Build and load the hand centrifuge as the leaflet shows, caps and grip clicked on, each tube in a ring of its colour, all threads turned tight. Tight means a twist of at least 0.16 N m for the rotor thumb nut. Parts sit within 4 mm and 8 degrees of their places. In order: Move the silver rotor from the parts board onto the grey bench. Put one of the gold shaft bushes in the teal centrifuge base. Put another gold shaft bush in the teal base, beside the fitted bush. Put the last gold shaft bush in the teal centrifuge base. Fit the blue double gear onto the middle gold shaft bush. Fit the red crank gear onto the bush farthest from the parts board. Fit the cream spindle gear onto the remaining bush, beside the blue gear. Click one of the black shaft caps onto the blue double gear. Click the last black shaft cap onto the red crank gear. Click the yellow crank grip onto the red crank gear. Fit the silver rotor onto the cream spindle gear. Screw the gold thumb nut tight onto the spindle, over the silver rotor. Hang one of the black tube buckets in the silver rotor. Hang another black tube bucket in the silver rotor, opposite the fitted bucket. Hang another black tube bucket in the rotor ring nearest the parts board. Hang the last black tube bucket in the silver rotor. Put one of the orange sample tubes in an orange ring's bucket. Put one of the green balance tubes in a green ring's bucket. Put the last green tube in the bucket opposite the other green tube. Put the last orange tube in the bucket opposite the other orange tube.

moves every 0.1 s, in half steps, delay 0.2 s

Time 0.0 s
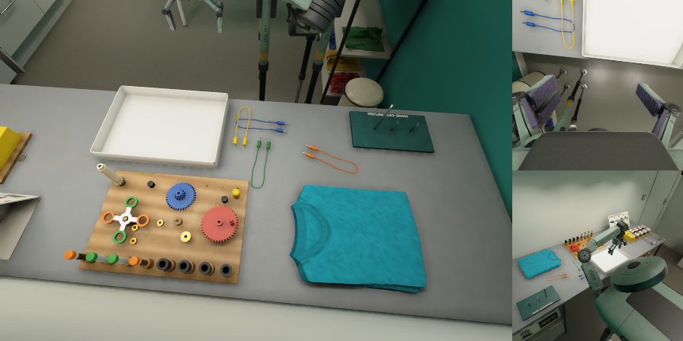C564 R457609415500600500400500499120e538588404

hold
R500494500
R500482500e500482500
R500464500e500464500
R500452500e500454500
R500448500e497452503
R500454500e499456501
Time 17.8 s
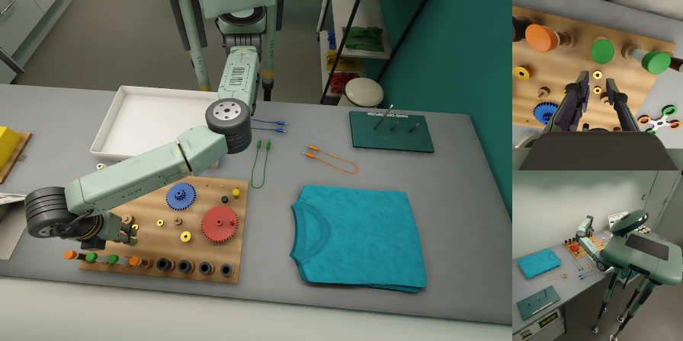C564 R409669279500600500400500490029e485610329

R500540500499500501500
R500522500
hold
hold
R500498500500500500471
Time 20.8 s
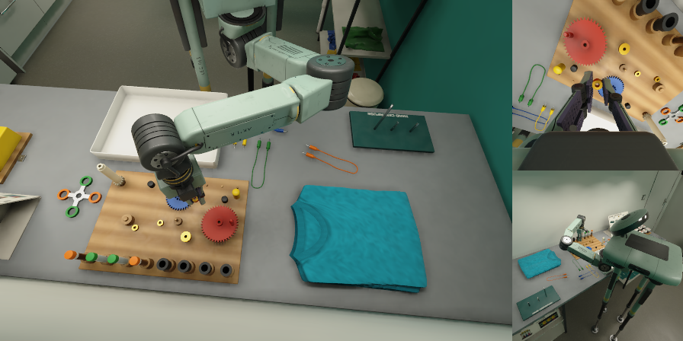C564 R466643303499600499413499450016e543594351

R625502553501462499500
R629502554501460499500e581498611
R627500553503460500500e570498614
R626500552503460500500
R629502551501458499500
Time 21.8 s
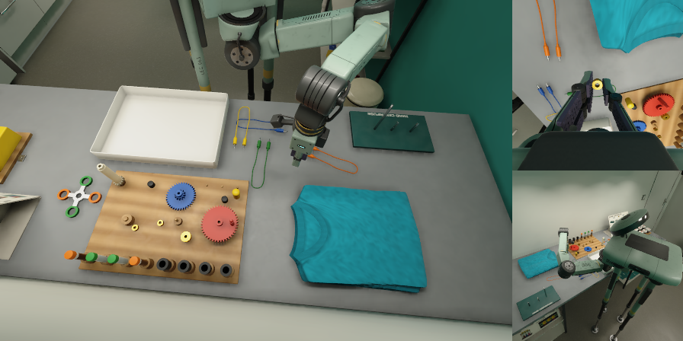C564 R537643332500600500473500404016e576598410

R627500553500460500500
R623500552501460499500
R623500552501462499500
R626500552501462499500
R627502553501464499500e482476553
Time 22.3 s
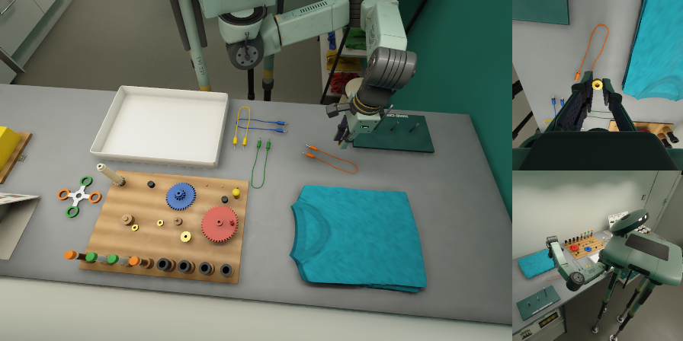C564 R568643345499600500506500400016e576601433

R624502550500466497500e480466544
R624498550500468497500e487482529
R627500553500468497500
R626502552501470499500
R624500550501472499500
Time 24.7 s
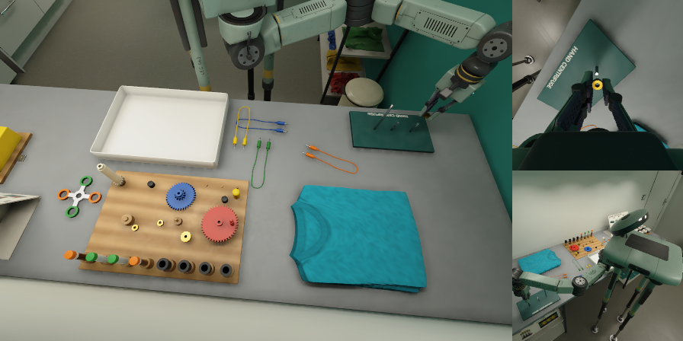C564 R640655375500600500558500419016e576606438

R500518500
hold
R500500500
hold
hold
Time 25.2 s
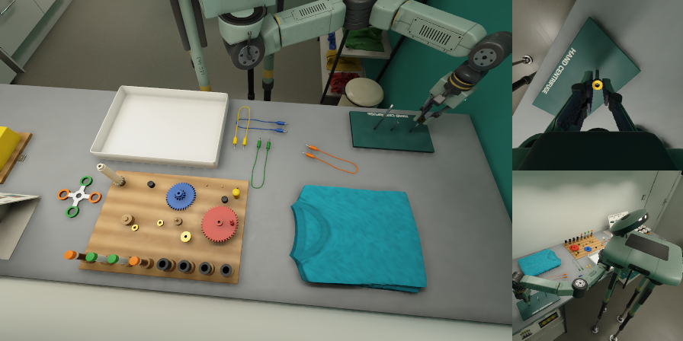C564 R640659375499600500558500419016e576608439

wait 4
R500502500
R500508500501500499500
R500512500
R500512500
R500510500
R500512500
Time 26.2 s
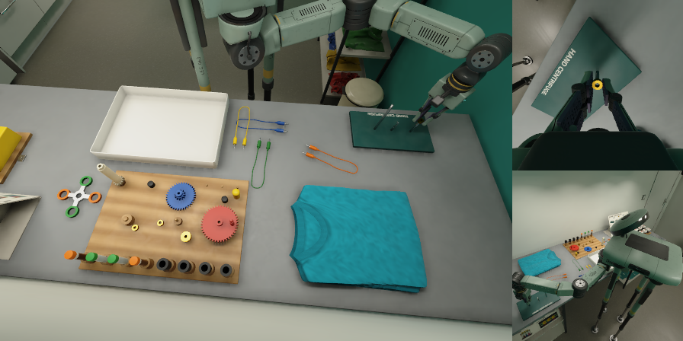C564 R640661375500600501558500419016e576609439

R500512500
R500512500
R500512500
R500512500
R500512500
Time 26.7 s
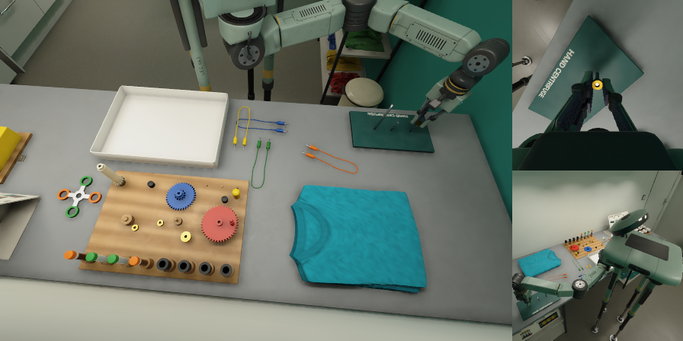C564 R640664375500600501558500419016e576610439

R500512500
R500510500
R500510500
R500510500
R500512500
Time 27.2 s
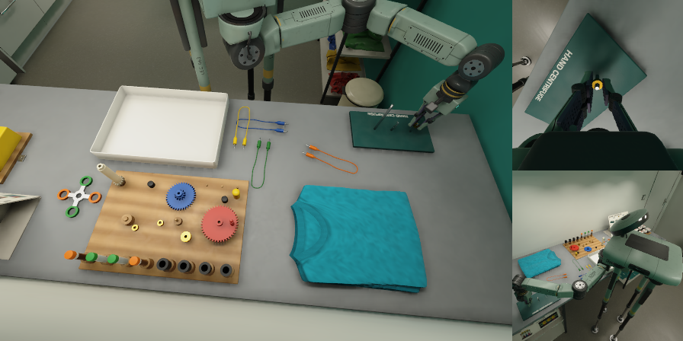C564 R640667375500600501558500419015e577612439

R500512500
R500512500
R500512500
R500512500
R500512500
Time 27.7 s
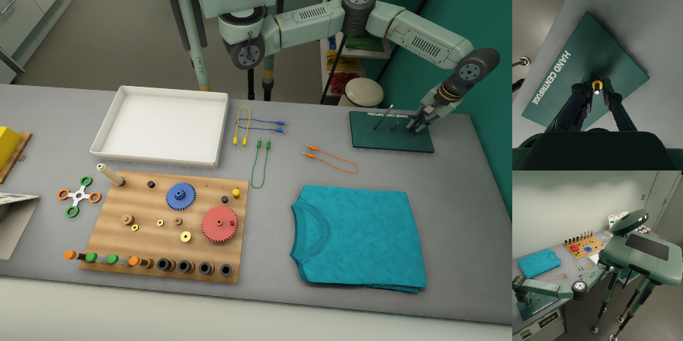C564 R640670375500600501558500419015e577613440

R500510500
R500510500
R500512500
R500512500
R500512500
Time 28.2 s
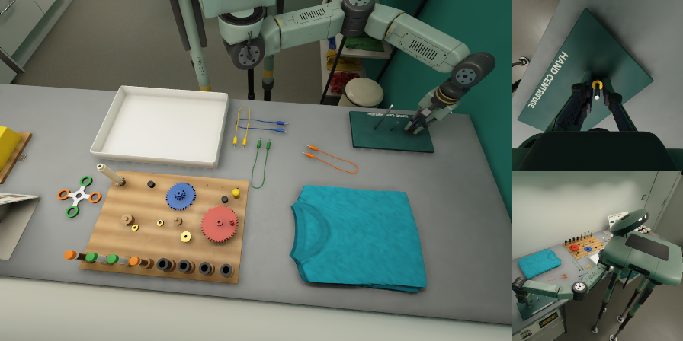C564 R640673375500600500558500419015e577615440

R500510500
hold
R500500500
hold
hold
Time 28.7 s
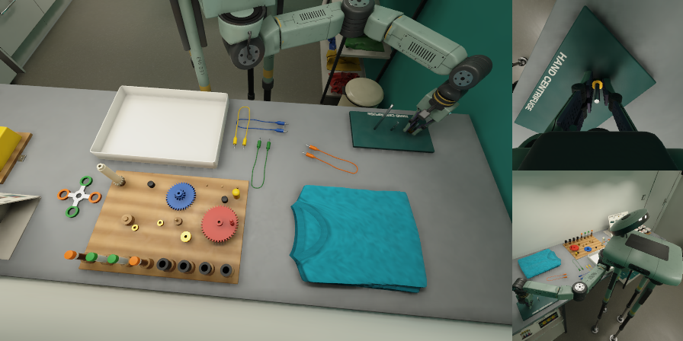C564 R640674375500600500558500419015e577615440

hold
hold
hold
R500500500500500500513
hold
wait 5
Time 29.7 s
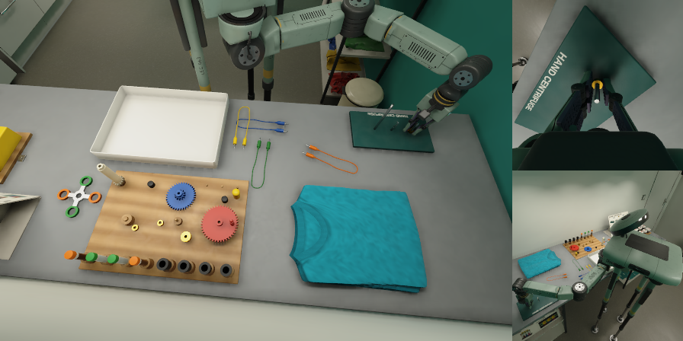C564 R640674375500600500558500419022e577615440

hold
R500498500
R500476500
R500448500
R496418499
R487402494500500500496
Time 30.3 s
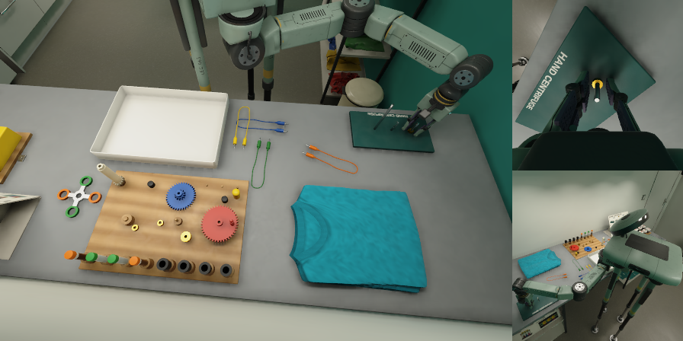C564 R640671375500600500558500419029e577613440

R458410484500494500500
R423432471500488500500
R395460462500480500500
R377480454499476501500
R369494452500472503500
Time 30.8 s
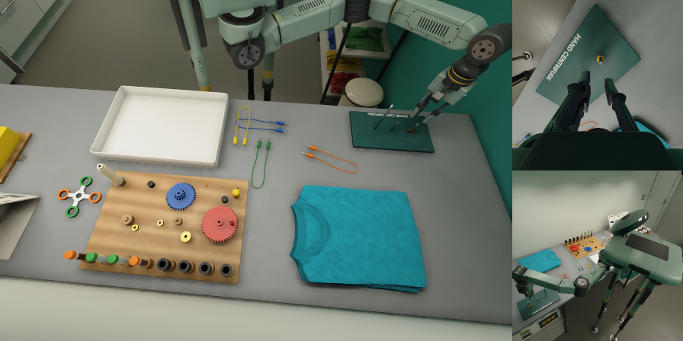C564 R628649371501600500563500422025e574601443

R369500452500470503500
R366500449500466503500
R369500452499464501500
R364502450499462501500
R367502450500462503500
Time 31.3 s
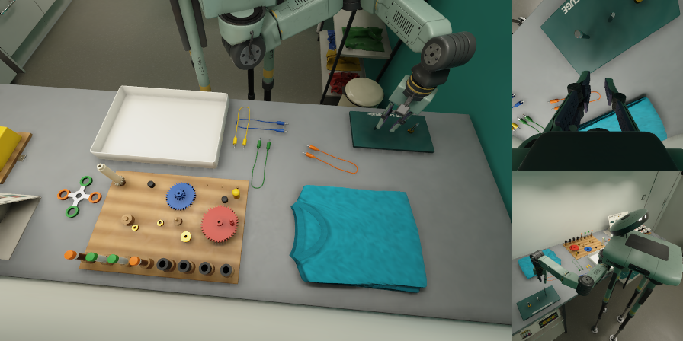C564 R593648358501600500582499443025e571595444

R370502450499460504500e510494456
R366502449497458503500e513500444
R367502450499458501500e518512433
R364502450500456503500e511500419
R364502450500456503500e511504405
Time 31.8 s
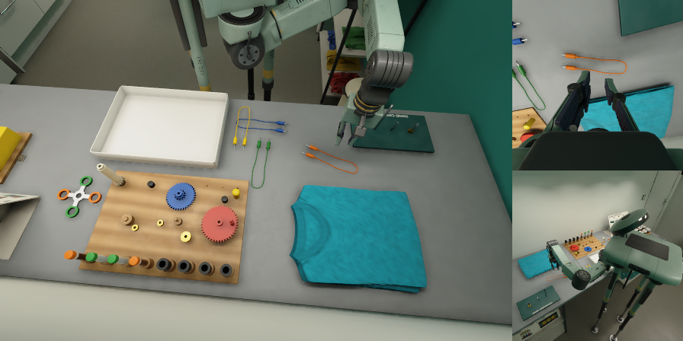C564 R558648345501600500597499475025e573592432

R370500453499456501500e500496398
R370500450499456501500e496502388
R368500449499454501500e488504379
R367500450499454501500e478506372
R369500452499456501500e464500373
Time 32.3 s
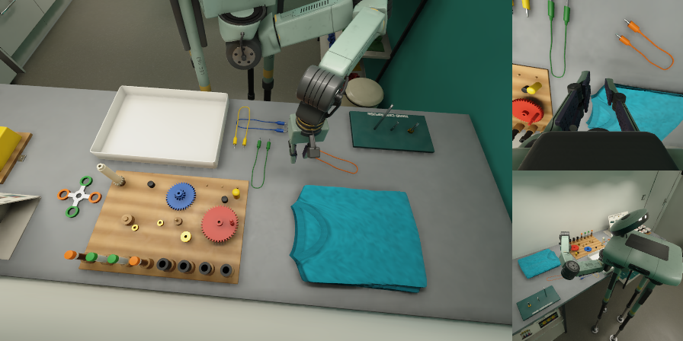C564 R523648332501600500599499516025e573591403

R367502450499456501500e451502372
R367500450499456501500e438502374
R367500450499456501500e428510376
R371500451499458501500e418502388
R368502449499458501500e408514390
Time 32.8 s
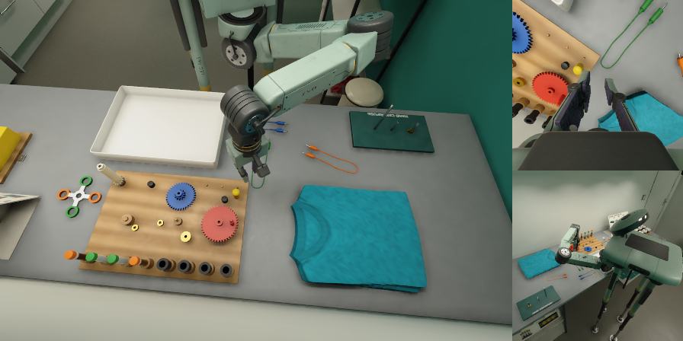C564 R487648319501600500584499554025e558592368

R370500450499460501500e402512403
R370502450499464501500e392502416
R368500449499464501500
R368500449499466501500
R368500449499468501500
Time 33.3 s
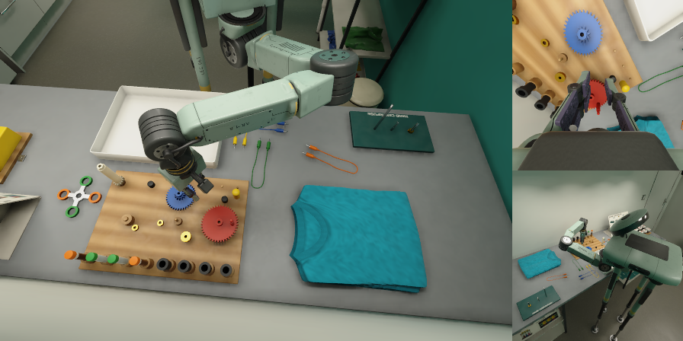C564 R449648304500600501557499582025e530592343

R373508450497474500500
R376518450497476500500
R396540457497480500500
R420562466497488503500
R455570478497494503500
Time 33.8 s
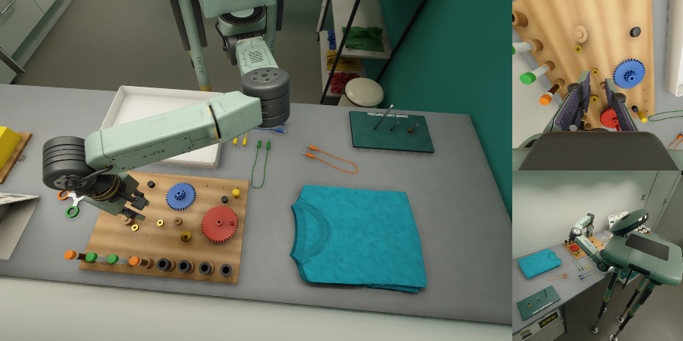C564 R417651293501600501537499593025e494595333

R484564488
R500542494
hold
hold
R501500499
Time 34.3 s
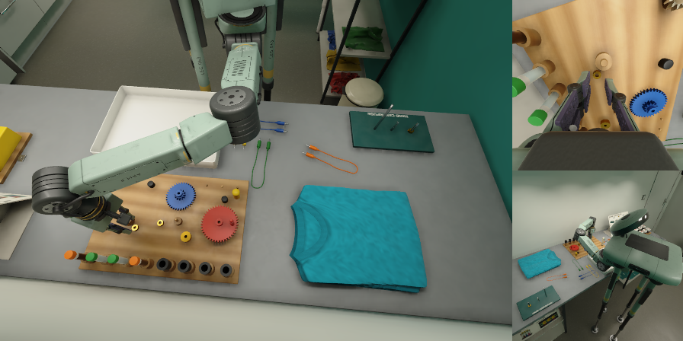C564 R408665290500600500533500594025e489602330

hold
hold
R501500499
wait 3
R500524500500506500500
R501548499500510500500
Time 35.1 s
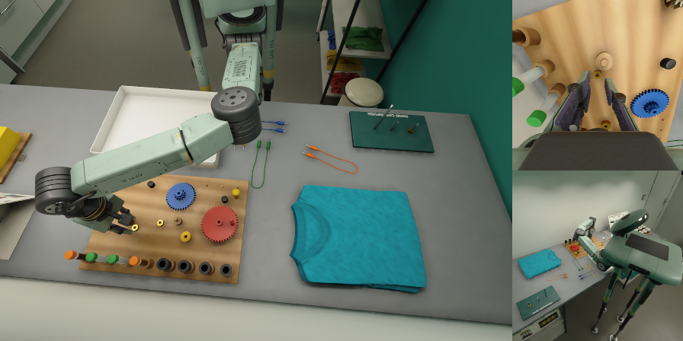C564 R409665289500600500533500594025e489602330

R501552499501508499500
R500540500
R499522501
hold
hold
